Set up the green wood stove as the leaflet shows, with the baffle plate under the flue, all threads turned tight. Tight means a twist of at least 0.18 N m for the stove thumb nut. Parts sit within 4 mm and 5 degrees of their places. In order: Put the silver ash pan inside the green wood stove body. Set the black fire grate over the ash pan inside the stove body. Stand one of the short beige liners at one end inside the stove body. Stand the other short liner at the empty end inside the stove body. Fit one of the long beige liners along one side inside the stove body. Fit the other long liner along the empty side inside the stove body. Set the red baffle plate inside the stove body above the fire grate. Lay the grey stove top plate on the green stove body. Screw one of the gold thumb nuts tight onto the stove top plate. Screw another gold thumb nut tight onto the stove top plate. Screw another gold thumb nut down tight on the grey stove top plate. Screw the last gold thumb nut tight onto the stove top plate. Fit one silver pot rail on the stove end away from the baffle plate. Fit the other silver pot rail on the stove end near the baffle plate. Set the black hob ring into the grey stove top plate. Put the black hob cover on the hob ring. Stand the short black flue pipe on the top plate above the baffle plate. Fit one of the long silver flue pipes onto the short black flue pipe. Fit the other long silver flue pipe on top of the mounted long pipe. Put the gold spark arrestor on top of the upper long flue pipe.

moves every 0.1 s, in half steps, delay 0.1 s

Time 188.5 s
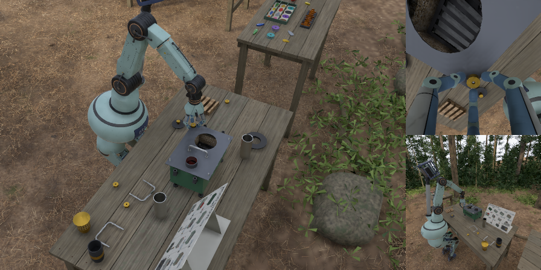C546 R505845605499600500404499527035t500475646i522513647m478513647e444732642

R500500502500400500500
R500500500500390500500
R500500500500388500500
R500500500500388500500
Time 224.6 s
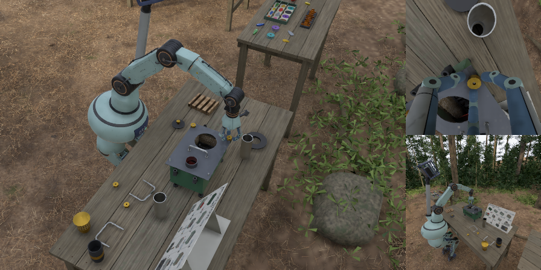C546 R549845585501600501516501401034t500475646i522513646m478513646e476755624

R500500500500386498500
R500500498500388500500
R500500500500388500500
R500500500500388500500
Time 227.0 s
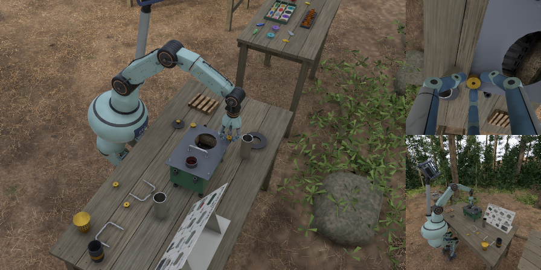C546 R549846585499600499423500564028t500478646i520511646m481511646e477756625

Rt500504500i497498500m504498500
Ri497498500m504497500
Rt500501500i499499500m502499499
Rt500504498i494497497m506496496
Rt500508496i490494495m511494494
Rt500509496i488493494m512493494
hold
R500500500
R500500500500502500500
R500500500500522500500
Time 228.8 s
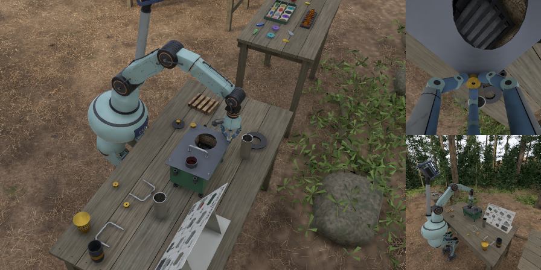C546 R549846585499600500529500596022t500481646i517509646m484510646e477756624

R498498500500614500500
R498498502502612500500
R500498502502612500500
R500498502500614502500
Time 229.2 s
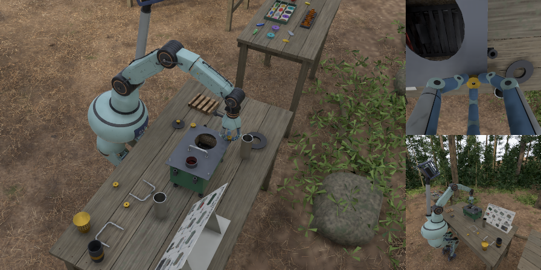C546 R549846585500600501590500543022t500481646i517510646m484510646e477756624

R500498502500612502500
R500498502500612500500
R500498502500612500500
R500498502500614500500
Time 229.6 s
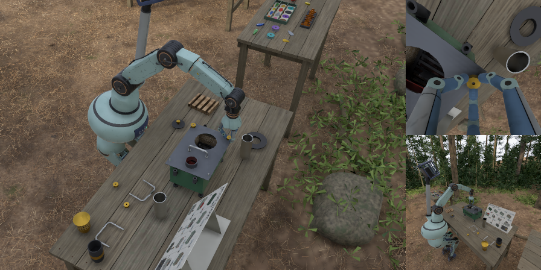C546 R549846585500600501592500461022t500481646i517510646m484510646e477756624

R500498502500612500500
R500498502500612500500
R500498502500614500500
R502498502500614500500
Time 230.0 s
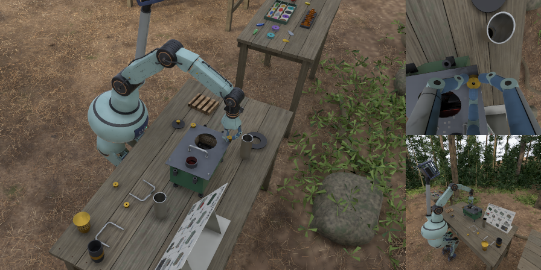C546 R549846585501600501533501406022t500481646i517510646m484510646e476755624

R502498502500614500500
R502498502500614500500
R502498502500612500500
R502498500500614500500t500507497i489494494
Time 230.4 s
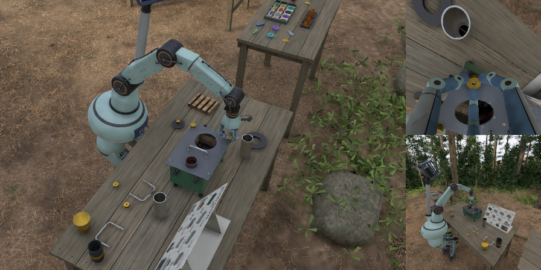C546 R549846585501600500451500413022t500482646i517510646m484510646e476755625

R500498500500614500500
R500498500500612500500
R502498500500608500500
R502498500500590500500
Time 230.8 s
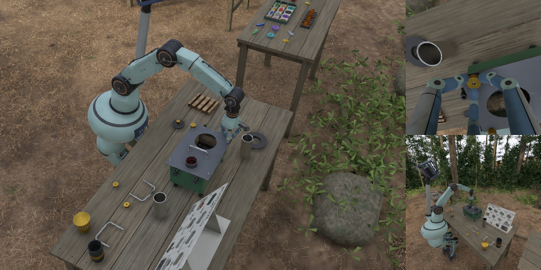C546 R549846585501600499402500478022t500482646i517510646m484510646e476755625

R500498500500564500500
R500498500500534500500
R500498500500512500500t500506497i490496495m508493495
Rt500504498i492497497m506494497
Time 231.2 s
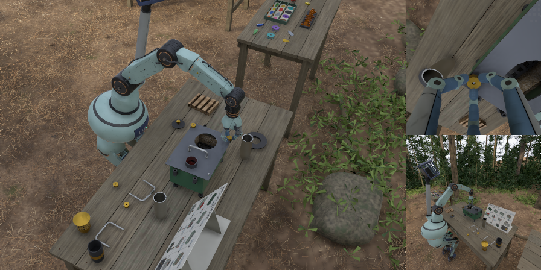C546 R549846585500600499404500527022t500482646i517509646m484510646e477755625

hold
Rt500505498
hold
R502498500
R502496500
hold
Rt500506498i490496496m508493496
Rt500507497i489495495m509492495
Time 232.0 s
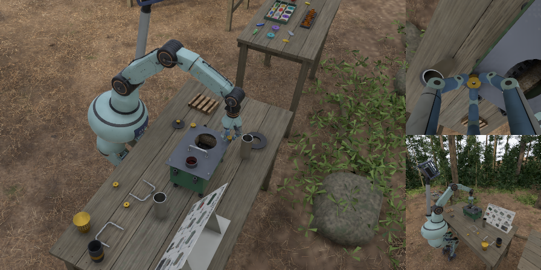C546 R549846585500600499404500528022t500482646i517510646m484510646e477755625

Rt500508497i487494494m511491494
Rt500504498i494497497m505496497
Rt500499500i501500500m499500500
Rt500497500i502501500m498501500
Rt500495500i504502500m496502500
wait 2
Rt500498500m498501500
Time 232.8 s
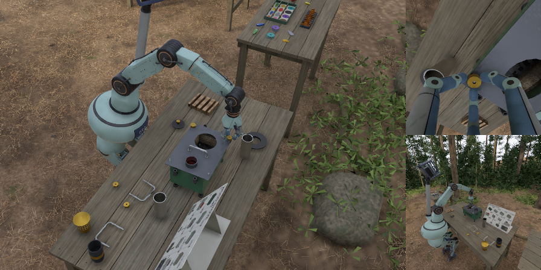C546 R549845585500600499404500528030t500477646i521512646m481512646e477755625

Rm498501500
R500500500500488502500
R500500500500466500500m499500500
R500500500500436500500
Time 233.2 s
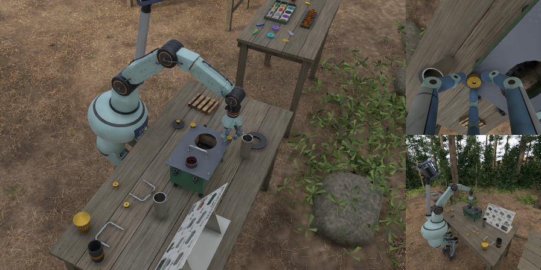C546 R549845585500600499402500522034t500475646i522512646m478513646e477755625

R498500500500410500500
R500500502500394500500
R500500502500390500500
R498500500500388500500
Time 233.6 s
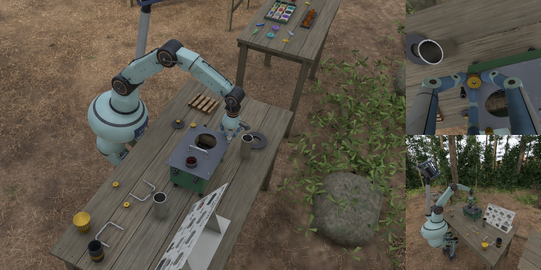C546 R549845585500600499411500455034t500475646i522512646m478513646e476755625

R498502500500386500500
R498502500500388500500
R500500500500386500500
R500500500502388500500
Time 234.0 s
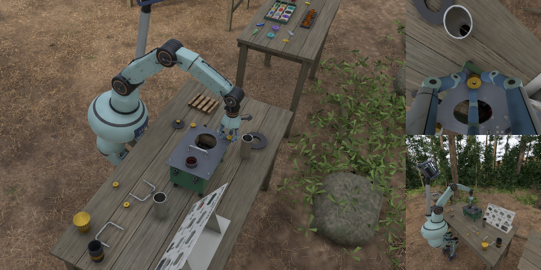C546 R549845585501600500474500404034t500475646i522512646m478513646e476755625

R500500500502388500500
R498500498500386500500
R498500500500386498500
R500500500500388500500
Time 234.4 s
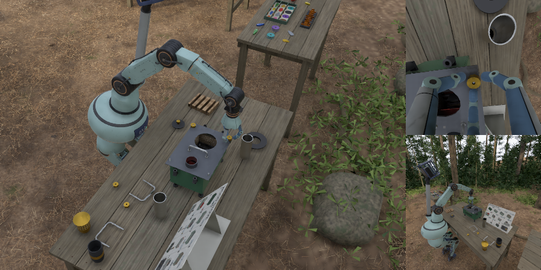C546 R549845585501600501554500416034t500475646i522512646m478513646e476755624

R500500500500386500500
R500500500500388500500
R500500498500388500500
R502500498500388500500
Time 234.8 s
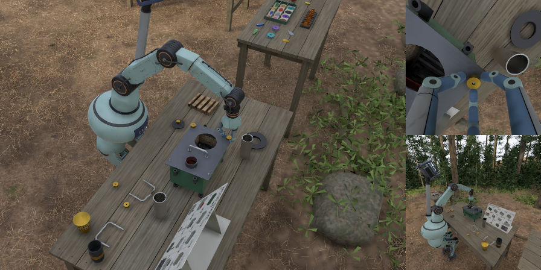C546 R549845585500600501600500495034t500475646i522512646m478513646e477756624

R502500498500388500500
R500500500500388500500
R500500500500386500500
R500500500500388500500
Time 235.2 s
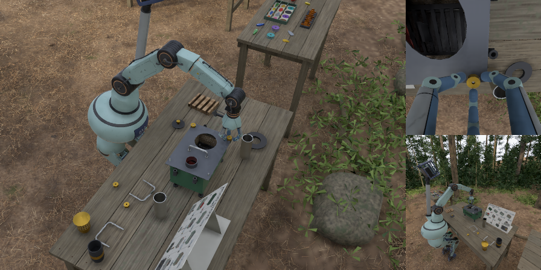C546 R549845585499600501578500563034t500475646i522512646m478513646e477756624

R500500500500388500500
R500500500500388500500
R500500500500388500500
R502500500500386500500
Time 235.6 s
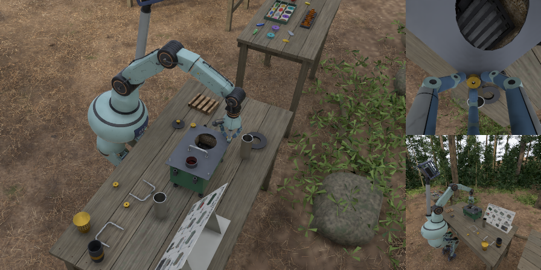C546 R549845585499600500493500600034t500475646i522512646m478513646e477756624

R502500500500390500500
R500500502500400500500
R500500502500422500500
R500500500500450498500
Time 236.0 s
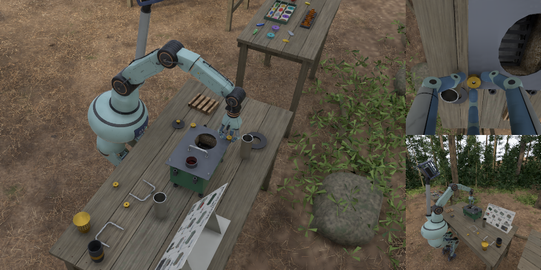C546 R549845585499600499434500575034t500475646i522512646m478513646e477756624

R500500500500478498500
hold
hold
R500502498t500504500i496498500m504498500
hold
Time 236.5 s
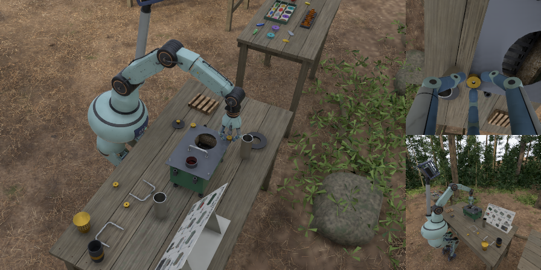C546 R549845585500600499423500564034t500475646i522512646m478513646e477755625

R500502498i496498500m504498500
R500502500500504500500t500504501i496498500m504497500
R500500500500522500500i496498500m504497500
R500500500500548500500t500504500i501500500m500499500
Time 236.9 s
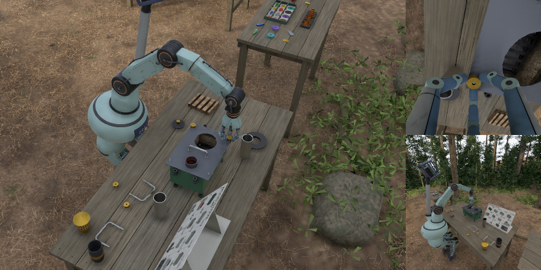C546 R549846585500600499424500565026t500480646i518511647m482511647e477756624

R500500500500578500500t500502498i496498498m503498498
R500500500500600502500t500505497i491496496m508495496
R500500500500608502500t500508495i486493493m513493493
R500500500500612500500t500509496m512493494
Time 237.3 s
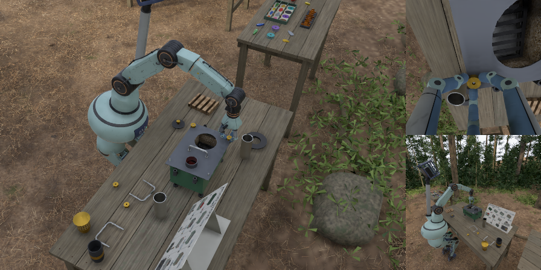C546 R549846585499600500467500595023t500481646i518509646m483510646e477756624

R498498500500612500500
R498498500500616500500i487495494
R500498500500612500500
R498498500500612500500
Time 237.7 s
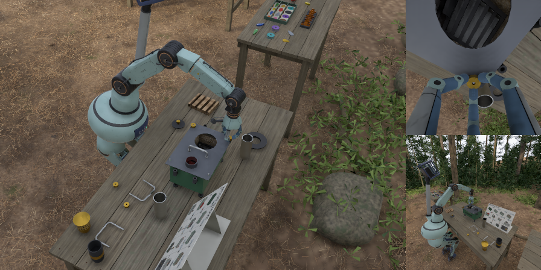C546 R549846585499600501549500587021t500482646i517509646m484510646e477756624

R498498500500612500500
R500498500500612500500
R500498502500614500500
R500498502500614500500
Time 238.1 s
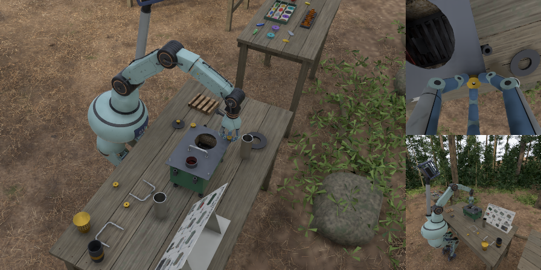C546 R549846585500600501597500523021t500482646i517509646m484509646e477756624

R500498500500612500500
R500498500500614500500
R500498502500612500500
R500498502500612500500
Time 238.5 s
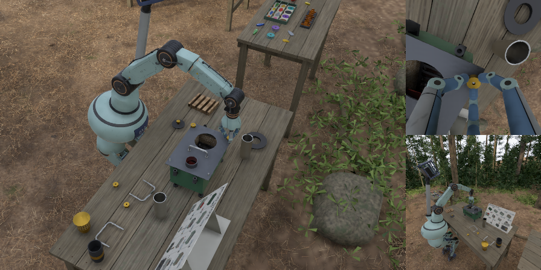C546 R549846585500600501581500442021t500482646i517509646m484509646e477756624

R502498500500614500500
R502498500500614500500
R502498500500614500500
R502498500500612500500
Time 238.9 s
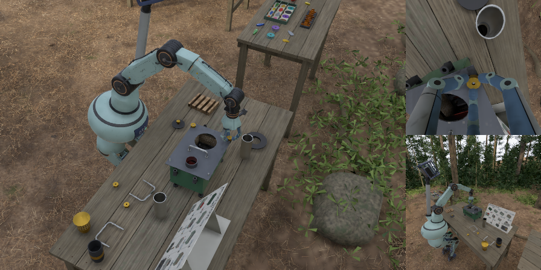C546 R549846585501600500511500401021t500482646i516509646m484509646e476755624

R502498500500612500500
R500498500500614500500
R500498500500614500500
R502498500500614500500
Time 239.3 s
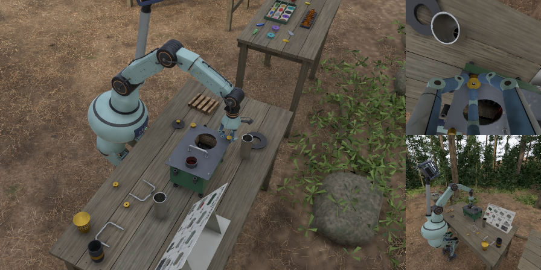C546 R549846585501600500434500425021t500482646i516510646m483509646e476755625

R502498500500612500500
R500498500500608500500
R500498500500590500500
R500498500500564500500
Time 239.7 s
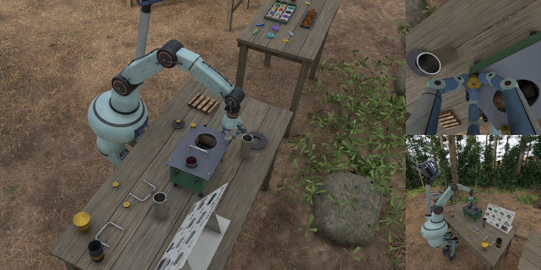C546 R549846585500600500400500499021t500482646i516510646m484510646e477755625

R500498500500534502500
hold
R500498500500502500500
hold
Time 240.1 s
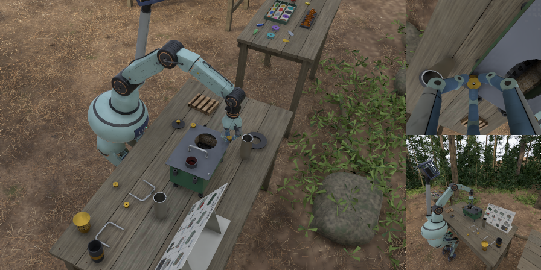C546 R549846585499600499404499529021t500482646i516510646m484510646e477756624

Rt500506498i491496496m509495496
Rt500502499i497498499m503498499
Rt500499500i501501500m499501500
R500498500t500497500i503502500m497502500
Rt500496500i504502500m496502500
hold
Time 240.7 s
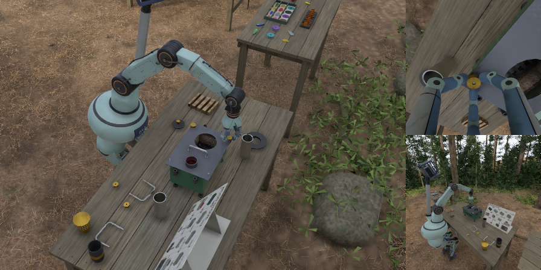C546 R549846585500600500404500529026t500480646i519511646m482511647e477756624

Rt500497500i502501500
Rt500498500i501501500m498501500
R500500500500496500500t500498500i501501500
R500500500500476500500
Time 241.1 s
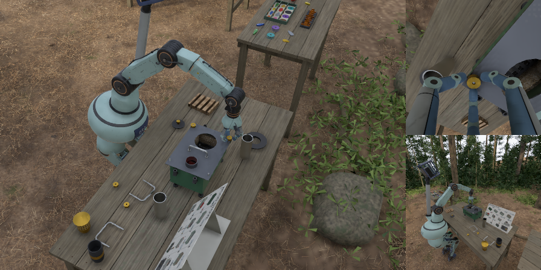C546 R549846585500600499404500529033t500476646i521512647m479512647e477756624

R500500500500452500500
R500500500500424500500
R500500502500404500500t500499500
R500500502500394498500
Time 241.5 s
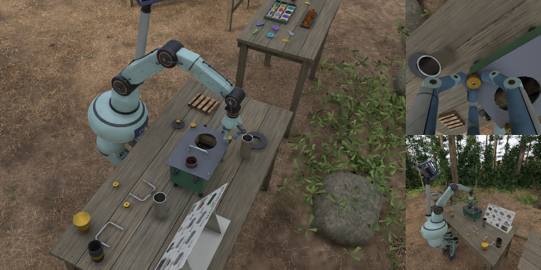C546 R549846585500600499401500485034t500475646i522513647m478513647e477756625

R500500500500392498500
R498500500500392500500
R498500500500390500500
R500500500500392500500
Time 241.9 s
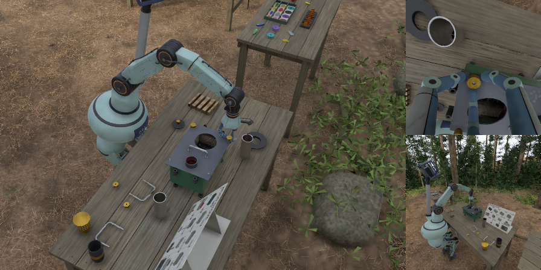C546 R549846585501600500442500419035t500474646i522513647m478513647e476755625

R500500500500390500500
R500502500500388500500
R498500500500390500500
R498500500500390500500
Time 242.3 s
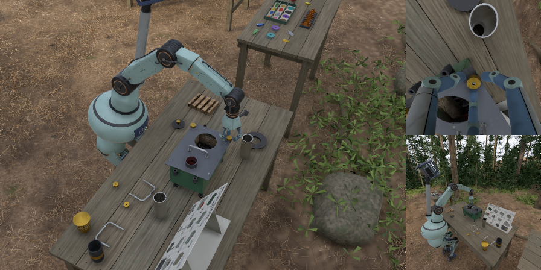C546 R549846585501600501531500405035t500474646i522513647m478513647e476755624

R500500500500394500500
R500500498500392500500
R500500498500390500500
R500500500500390500500
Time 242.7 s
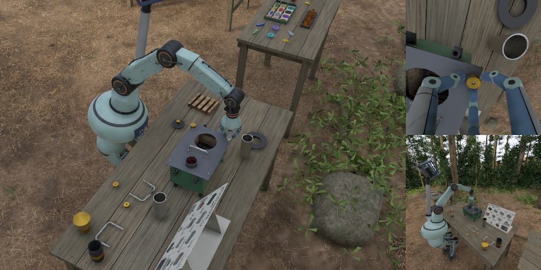C546 R549846585500600501585500447035t500474646i522513647m478513647e476755624

R500500500500390500500
R500500500500392500500
R500500498500390500500
R502500498500388500500
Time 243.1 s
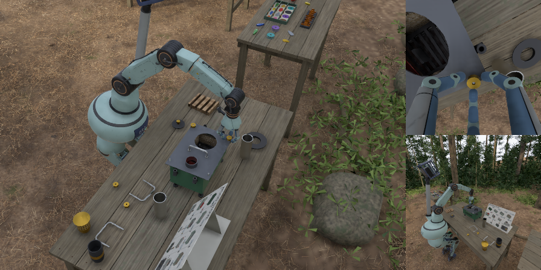C546 R549846585500600501597500525035t500474646i522513647m478513647e477756624

R502500500500392500500
R500500500500412500500
R500500500500438500500
R500500500500466500500
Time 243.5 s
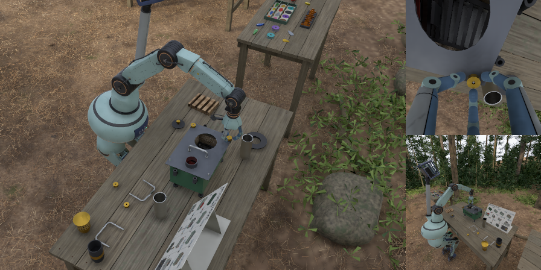C546 R549846585499600501557500582035t500474646i522513647m478513647e477756624

hold
hold
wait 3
R498502500
hold
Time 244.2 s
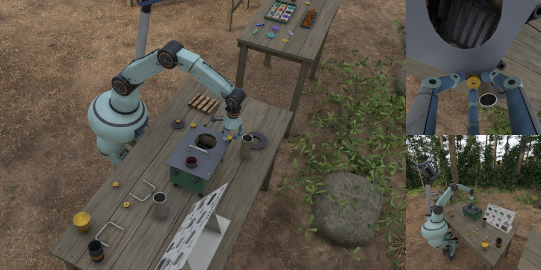C546 R549846585499600501549500587035t500474646i522513647m478513647e477756624

hold
hold
Rt500504500i496497500m504498500
hold
Ri496497500m504497500
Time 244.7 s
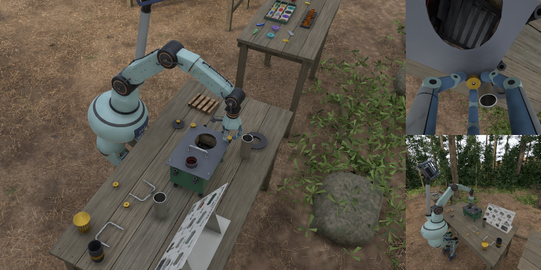C546 R549846585499600501549500587032t500476646i521512647m479512647e477756624

Rt500504501i495498500m505497500
Rt500504501i495498500m505497500
Rt500504501i499500500m501500500
Rt500501499i498499499m503499499
